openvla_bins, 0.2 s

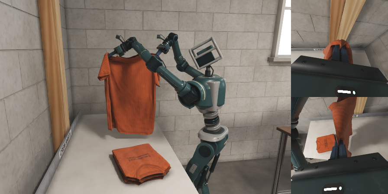R 70 -295 1534, -66 74 -12, -38 -20 90, 3. L -271 -294 1491, -89 43 17, 7 -23 97, 3. Base. Camera 1527, 0 -97 -23

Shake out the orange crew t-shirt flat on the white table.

128 128 128 128 128 128 1 128 128 128 128 128 128 1 128 128 128
